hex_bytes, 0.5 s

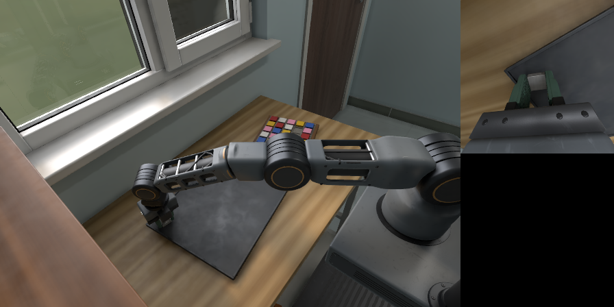R -265 661 462, -10 99 12, 79 0 61, 30. Base. Camera 689, -6 67 74, 100 9 0

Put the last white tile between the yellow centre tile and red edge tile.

82482A72C8038007E4BDA800800800
